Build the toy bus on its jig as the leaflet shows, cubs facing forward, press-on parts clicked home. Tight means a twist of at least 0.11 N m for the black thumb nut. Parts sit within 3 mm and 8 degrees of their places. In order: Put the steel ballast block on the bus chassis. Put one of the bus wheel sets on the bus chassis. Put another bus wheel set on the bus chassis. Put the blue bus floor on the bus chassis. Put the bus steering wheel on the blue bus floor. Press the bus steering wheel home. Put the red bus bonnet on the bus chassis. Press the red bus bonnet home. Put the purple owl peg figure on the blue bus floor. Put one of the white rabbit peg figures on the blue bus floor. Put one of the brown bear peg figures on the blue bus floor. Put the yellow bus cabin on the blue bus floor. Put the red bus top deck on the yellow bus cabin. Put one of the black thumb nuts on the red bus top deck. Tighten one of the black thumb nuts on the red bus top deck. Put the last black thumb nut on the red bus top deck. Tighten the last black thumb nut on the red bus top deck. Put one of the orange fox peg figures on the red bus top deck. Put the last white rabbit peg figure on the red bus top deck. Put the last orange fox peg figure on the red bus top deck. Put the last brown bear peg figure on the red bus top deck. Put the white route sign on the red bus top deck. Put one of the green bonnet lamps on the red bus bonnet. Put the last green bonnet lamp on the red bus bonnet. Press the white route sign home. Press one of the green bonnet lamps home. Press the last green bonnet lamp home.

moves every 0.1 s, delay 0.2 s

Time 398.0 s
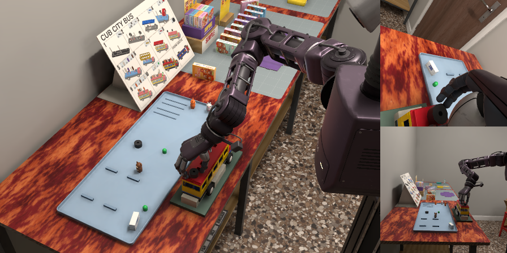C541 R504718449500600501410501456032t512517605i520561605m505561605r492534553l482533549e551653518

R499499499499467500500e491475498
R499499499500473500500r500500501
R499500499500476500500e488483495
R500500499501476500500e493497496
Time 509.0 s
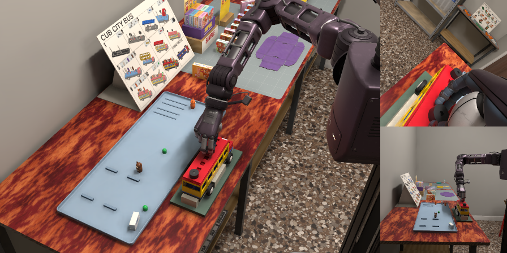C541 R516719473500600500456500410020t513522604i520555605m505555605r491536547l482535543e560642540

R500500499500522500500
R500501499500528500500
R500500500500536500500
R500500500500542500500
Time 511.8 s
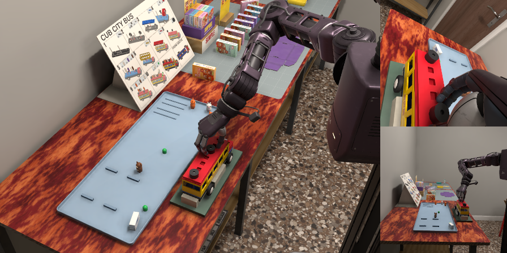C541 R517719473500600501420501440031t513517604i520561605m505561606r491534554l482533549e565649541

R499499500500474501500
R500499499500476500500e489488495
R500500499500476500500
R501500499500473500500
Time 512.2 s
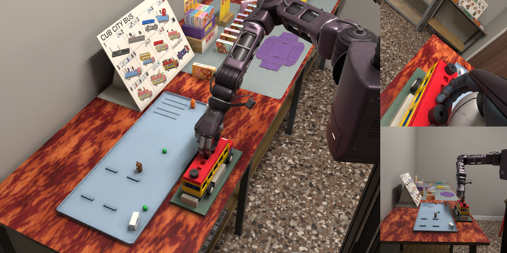C541 R516719473499600500450500413031t513517604i520561605m505561606r491534555l482533550e561642540

R500499499500468500500
R501500499500458500500
R501500498500449500500
R501499498500445500500
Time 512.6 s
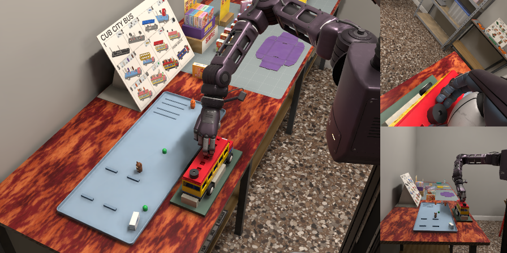C541 R516719473500600500487500401031t513517604i520561605m505561606r491534555l482533550e557644537

R501499498500443500500e467504473
R501500499500443500500e464498468
R501500499501444500500e463489464
R501500499501444500500e462478458
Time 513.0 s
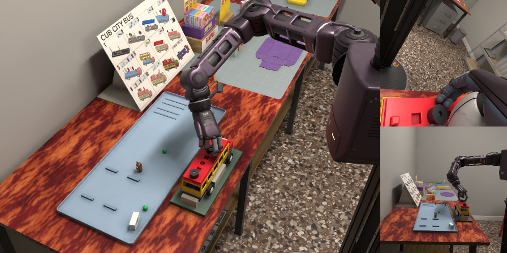C541 R516719473500600500549500413031t513517604i520561605m505561606r491534555l482533550e548648531

R500499500501444500500e464471454
R500499500501444500500
R501499500501444500500
R501501500501444501500e482478461
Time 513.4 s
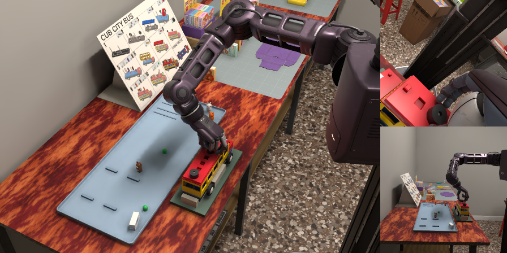C541 R516719473500600500598500480031t513517604i520561605m505561606r491534555l482533550e531639511

R500499500500448501500e486475464
R500499499500465500500
hold
hold
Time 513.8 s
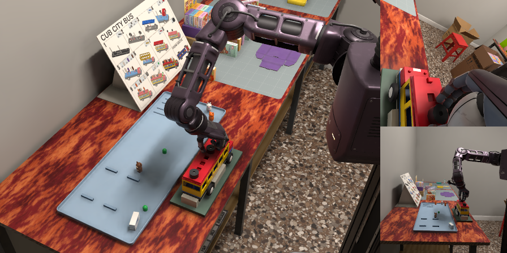C541 R516719473499600500586501550031t513517604i520561605m505561606r491534555l482533550e526631498

R501500500
hold
Rt500505500i500495500m500494500
hold
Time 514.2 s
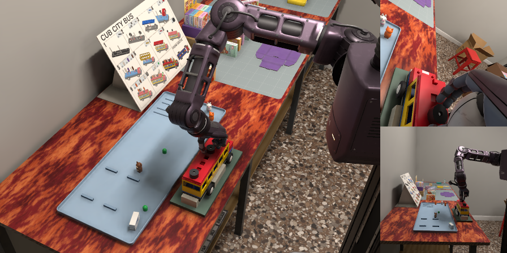C541 R516719474500600500583500555031t513517604i520561605m505561606r491534555l482533550e526631498

Rt500505500i500495500m500494500
Rt500504500i500495500m500494500
Rt500499500i500495500m500496500
Rt500501500i499499500m500498499
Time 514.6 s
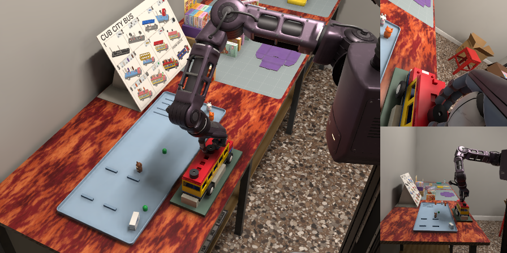C541 R516719473500600500583500555021t513521605i520555605m505555606r491534555l482533550e526631498

Rt501507498i499499499m500497498r500500499
Rt501512497i499497498m500495497r500500497l500500498
Rt501514496i499495498m500494497
Rt501512497
R501499499500508500500m499493498r500500498l501500498
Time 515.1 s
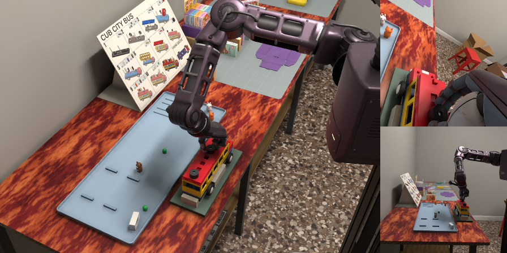C541 R516719473500600500583500555019t513522604i520554605m506555605r491534553l482533548e526631498

R501500499501524500500r500500498
R502500499501537500500r500500498l501500498e506505516
R502500499500543500500
R501500499500543500500r500500498l500500498e510503522
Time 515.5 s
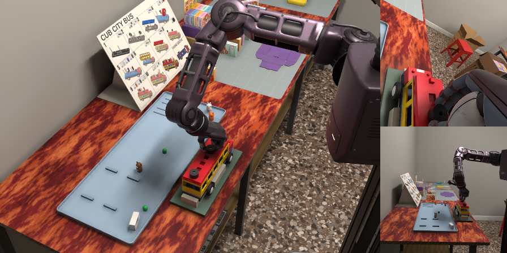C541 R516719473500600501595500531019t513522604i520554605m505554605r491534551l483533546e527633501

R501500499500543500500
R501500499500543500500
R501500499500542500500r500501498l500501499e520513534
R501500499500542501500e525516538
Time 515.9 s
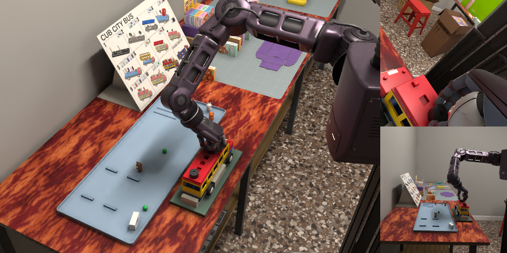C541 R516719473500600501596500472019t513522604i520554605m505554605r492534549l482533544e531635511

R501501499500543501500
R501501499500543501500
R501500499500542500500
R501500499499542500500
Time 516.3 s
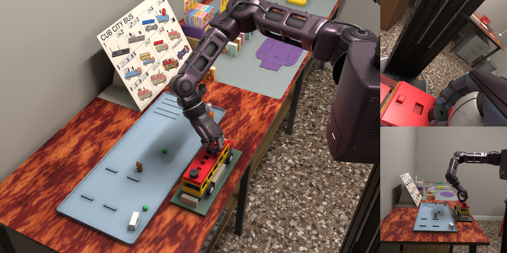C541 R516719473500600501565501424019t512522604i520554605m505554605r492535548l482534543e541639524

R501500499499543500500
R501500499500543500500
R501500499500543500500
R501500499500538500500e525509519
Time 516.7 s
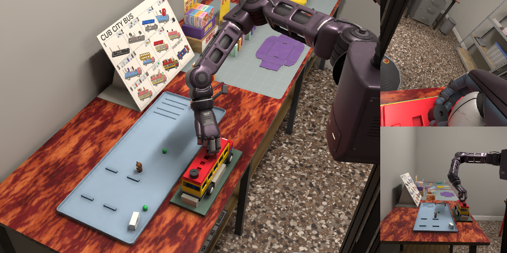C541 R516719473500600500512500401019t512522604i520554605m505554606r492535548l482534543e550638533

R501500499500529500500
R500500500500522500500
R500500499500516500500
R500500498500513500500
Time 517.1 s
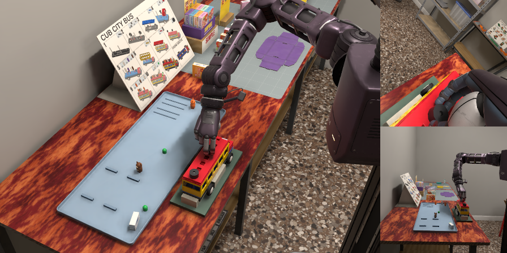C541 R516719473500600500469500405019t512523604i520555605m505555606r492535548l482534543e557638538

R500500499501511500500t500511497r500501499l500501499
R501500499501512500500
R501500499501514500500
R501500499500518500500
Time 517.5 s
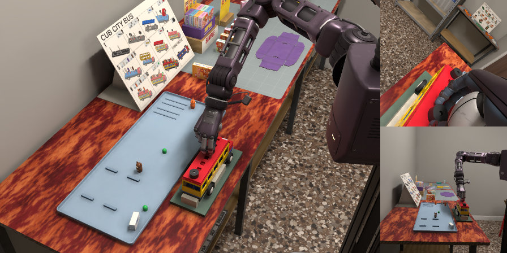C541 R516719473500600500456500410019t512523604i520554605m505554606r492535547l482535543e557636537

R500501500500522500500
R500501500500529500500e525541510
R500500500500536500500
R500500500500541500500
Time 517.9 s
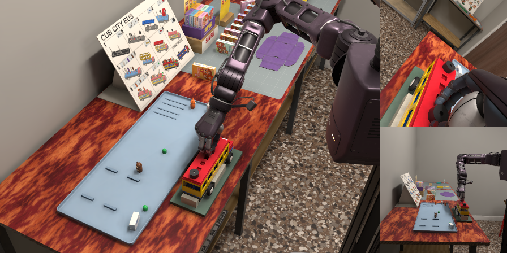C541 R516719473500600500431500428019t511522604i520554605m505554606r492536547l482535543e563646541

R500500499500543501500
R500500499500544501500e487520489
R500500500500544500500
R500500500500535500500
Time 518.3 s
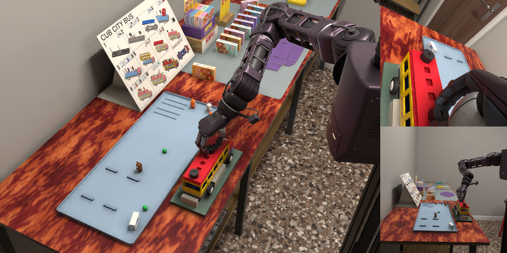C541 R516719473500600500403500476019t512523604i520555605m505555606r492536547l482535543e564657539

R500500500500519500500
hold
hold
hold
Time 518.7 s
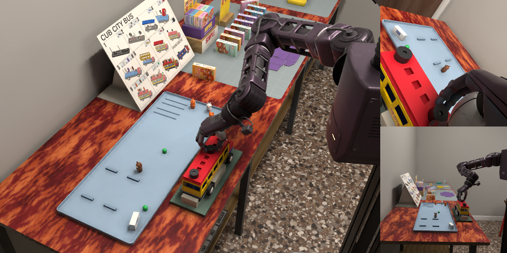C541 R516719473500600500400500508019t512523604i520555605m505555606r492536547l482535543e560661536

Rt500505499i500497500m500496499
Rt499500500i500499500m500500501
Rt500498500i500502500m500502500
Rt500496500i500504500m500504500
Rt500496500i500505500m500505499
hold
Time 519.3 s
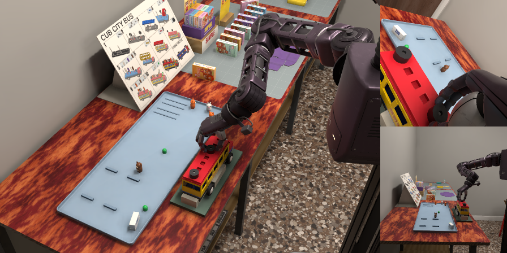C541 R516719473500600500400500508024t512520604i520557605m505557606r492536547l482535543e559661536

Rt500499500m500504500r500500503l500499503
Ri500501500m500502500r500499503
R500499498501489500500r500499506l501498505
R500499498501469500500t501500500i500501500l500500503e514481514
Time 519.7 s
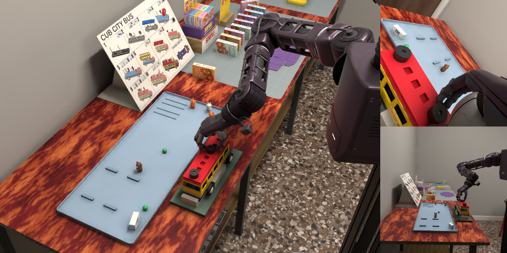C541 R516719473500600500400500508030t512518604i520560605m505561606r492535549l482534544e560661536

R501499499500452500500r500499504l500500502
R502499500500445499500r500500502l500500501
R501499499499450500500l500500501
R500498498499458500500r500500501l500500501
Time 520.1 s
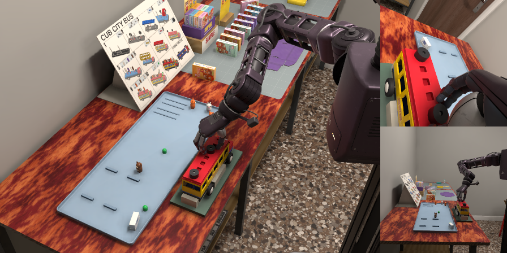C541 R517719473501600501410501456031t513518604i520561605m505562606r492534554l482534548e565653541

R499499498499467500500l500500501e490476498
R499499499500473500500l501499501
R500499500500476500500l501499501e491485497
R501500500500476500500
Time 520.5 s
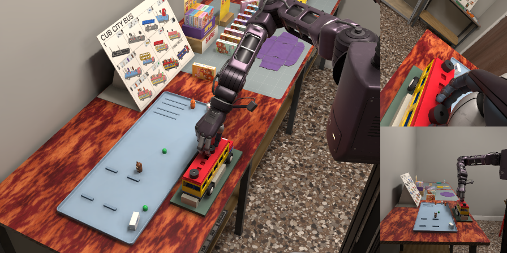C541 R516719473500600500438501421031t513518604i520561605m505562606r492534555l482533549e564646541

R501500499500474500500
R500499499500472500500
R501499497500476500500
R501499498499486500500
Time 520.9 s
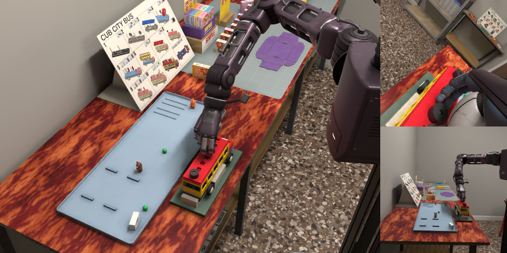C541 R516719474500600501473501404031t513518604i520561605m505562606r492534555l482533550e559642539

hold
hold
hold
R501500498t500504500i500495500m500494500
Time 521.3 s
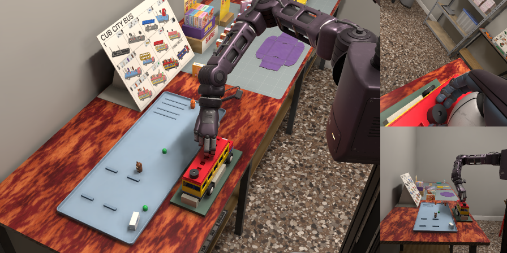C541 R516719473500600500485500401031t513518604i520561605m505562606r492534555l482533550e558644538

hold
Rt500504500i500495500m500494499
Rt500499500i500495500m500494499
Ri500495500m500495500
Ri500494500m501500500
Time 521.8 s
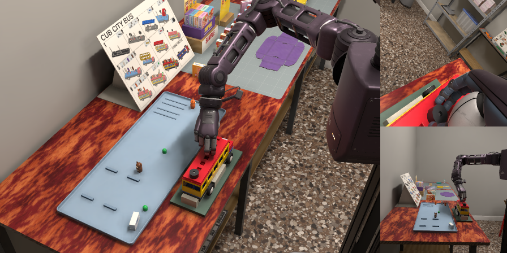C541 R516719473500600500485500401022t513521604i520556605m505556605r492534555l482533550e558644538

Rt500506499i499498499m500498499
Rt501512498i499496498m500496498r500500498l500500498
R501500500501502500500m500495498
R500501500501514500500i499495498r500500497l501500498
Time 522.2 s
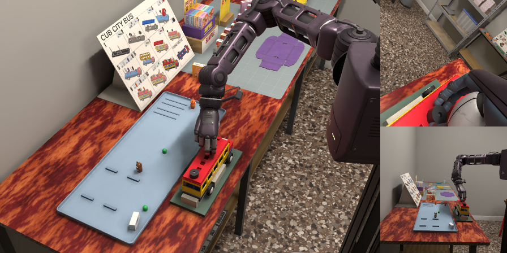C541 R516719473500600500485500401020t513521604i520554605m505554605r492534555l482533549e558644538

R500502499501525500500i499493499m500493498l501500498e508496505
R501501499500528500500t501510497i498493498r500500498
R501501499500523500500t501512497i498492498m500493497r500500498l500500498
R501502500500520500500t501514496m499492496r500500498l500500498
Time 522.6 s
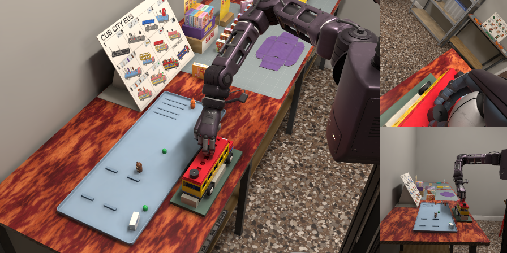C541 R516719473500600501464501407019t513522604i521553605m505554605r492534552l483533547e559643539

R501502500500520500500t502515496i499492497r500500498
R501502500500526500500m500492497r500500498l500501498
R501501500501533500500r500500498
R500501500501538500500
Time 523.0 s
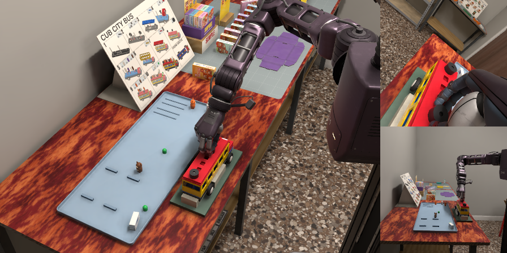C541 R516719473500600500436500424018t512522604i520553605m505554605r492534550l482533545e564646541

R500501500500539501500
R500501500500539501500m499491497r499501499l500501499
R500501501500537501500e489516491
R500501501500525500500
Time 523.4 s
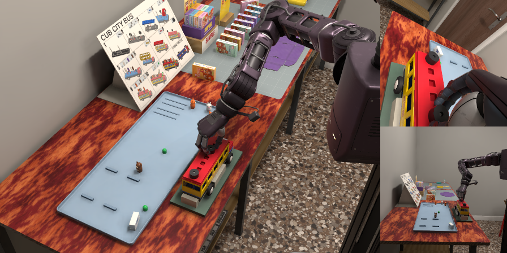C541 R516719473500600500406500465019t512522604i521553605m506555605r492534548l482534543e565655540

R500501501501511500500
R501501501501503500500t504514496i498493498r500501499
R501501501
hold
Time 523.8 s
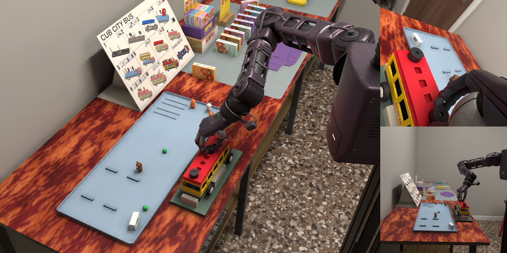C541 R516719473499600500401499487019t511522604i521553605m505555605r491535547l482535543e562658538

R501501500500504499500
R501501500500512499500
R501501501501518499500
R501501501501518500500e489507491
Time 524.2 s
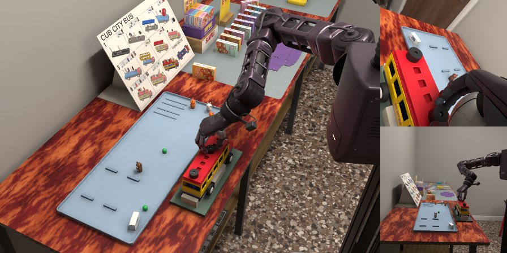C541 R516719473500600500400500490019t511522604i520553605m505555605r491535547l482535543e562658538

R501501499500517500500e479490490
R501501500500513500500t506514496r500501500e475478489
R501501501501507499500
hold
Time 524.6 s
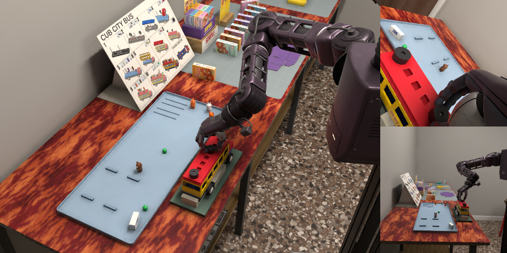C541 R516719473499600500401499515018t510523604i520553605m505555605r492535547l482535543e554656533

hold
Rt505510498i499495499m500493498
Rt501503500i500498500m500498500
Rt500499500i500501500m500501500
Rt500497500i499503500m500503500
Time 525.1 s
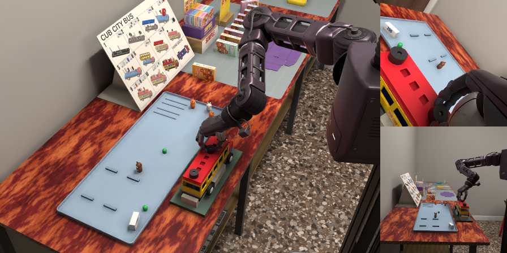C541 R516719473500600500401500517020t510522604i521554606m505555606r492536547l482535543e553655533

Rt500495500i499506500m500506500
Rt501495500i499507499m500506499r500500503l500498502
Rt502498500r500499503l500499504
Ri500502500r500498506
R500497499l500500502
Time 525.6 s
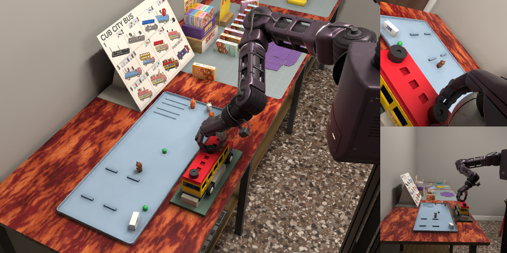C541 R516719474500600501401500517031t511517604i520560605m505561605r492536549l482534544e553655533

R500490500500501500500m500499500r500500503l500500501e497488501
R499483504500502500500r500500502l500500501e497478502
R498481515500508500500r500500502l500500501e503473508
R496484528500513500500l500500501e513478512
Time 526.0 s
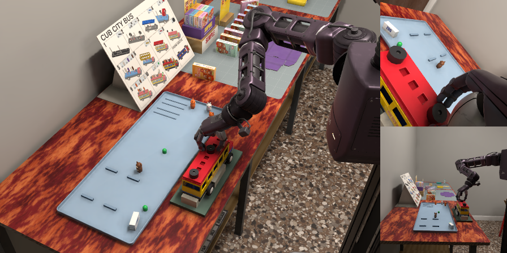C541 R516717474500600500402500518031t512517604i520562605m505562605r492534554l482533547e552651533

R496492536500517500500l500500501e518487513
R495500539500518500500l500500501
R495506538501518500500l501499502
R494508537501517500500
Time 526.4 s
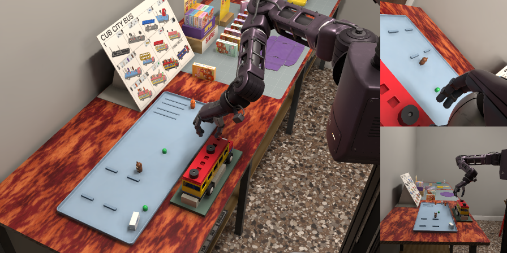C541 R515712485500600500406500535031t512518604i520561605m505561605r492534555l481533548e558645538

R495510532501515500500
R497511525500512500500
R498507514
hold
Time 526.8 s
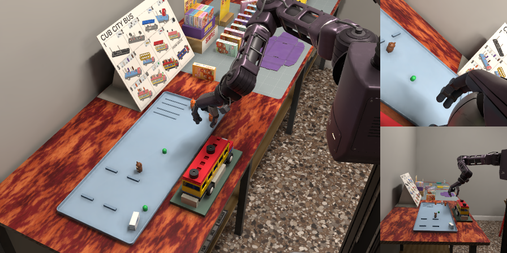C541 R512716499500600500416500555031t512518604i520561605m505561605r492534555l482532550e564646541

hold
hold
hold
R501495499e499494499
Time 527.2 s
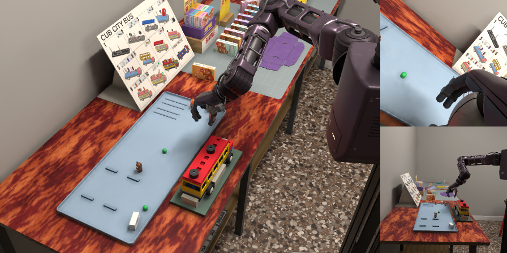C541 R512717502500600500418500558031t512518604i520561605m505561605r492534555l482532550e564646541

R501487499e499486499
R500479499e500478500
R500473499e501475500
R500470499e501472500
R501472499e502474501
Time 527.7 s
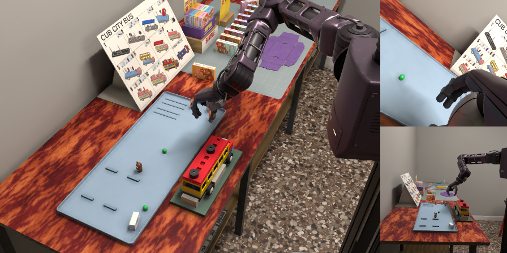C541 R512713502500600500418500558031t512518604i520561605m505561605r492534555l482532550e564642541

R501475499e501476500
R501475499e501477500
R500477499e500479499
R500480499e500479499
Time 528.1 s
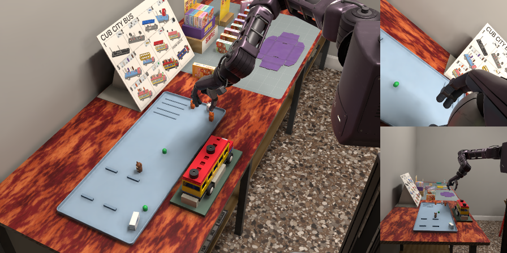C541 R512701502500600500418500558031t512518604i520561605m505561605r492534555l482532550e564629541

R500486499e498482498
R500492499
hold
hold
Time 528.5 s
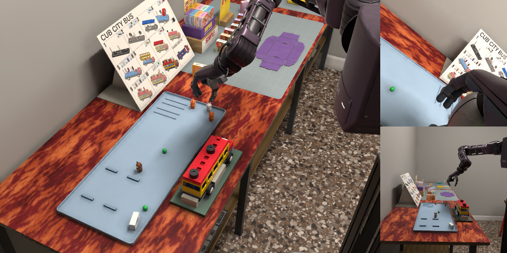C541 R512693502500600500418500557031t512518604i520561605m505561605r492534555l482532550e564622541

hold
hold
R499507510500506501500
R497515522500511501500
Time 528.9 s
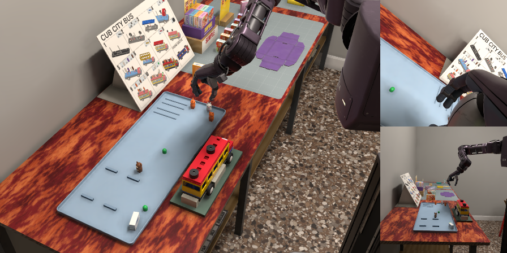C541 R512693502500600500418500557031t512518604i520561605m505561605r492534555l482532550e564622541

R496523534500516500500
R495525539500518500500
R494527541501519500500e500507499
R494528541501520500500
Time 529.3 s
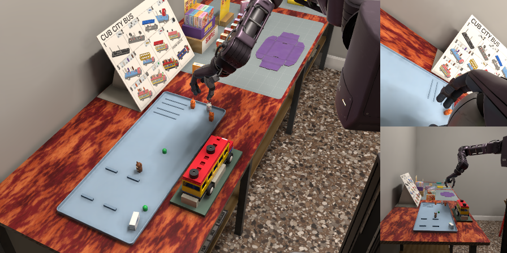C541 R510701513500600500431500572031t512518604i520561605m505561605r492534555l482532550e566625542

R494527541500520500500
R494528542500520501500
R494528542500519501500
R494528541501519501500
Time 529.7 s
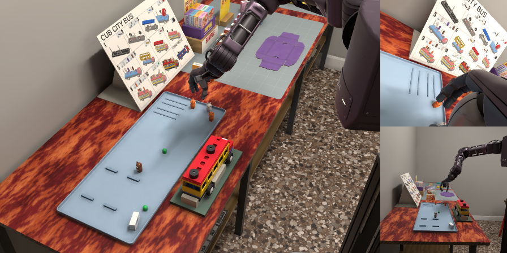C541 R508711528500600500450500586031t512518604i520561605m505561605r492534555l482532550e565628541

R494528541501519500500e487515489
R494529540500519500500e484517486
R495530534500516501500e484520484
R497529525501512501500
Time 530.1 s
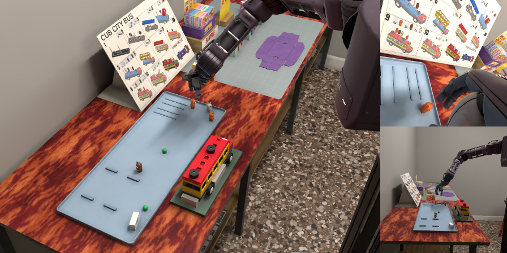C541 R505724547500600500477500597031t512518604i520561605m505561605r492534555l482532550e560635536

R499518513501506500500
hold
hold
hold
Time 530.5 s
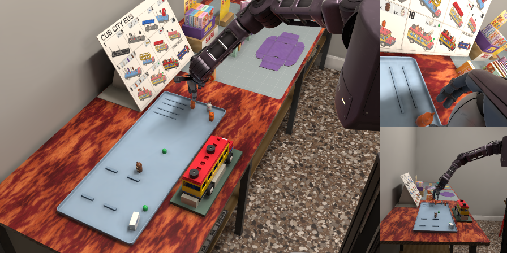C541 R504733554500600500488500599031t512518604i520561605m505561605r492534555l482532550e556641532

hold
R500512499
R500524498t501505500i500497500m500498500r500500499
R500527498t501500500i500499500m500500501r500499500
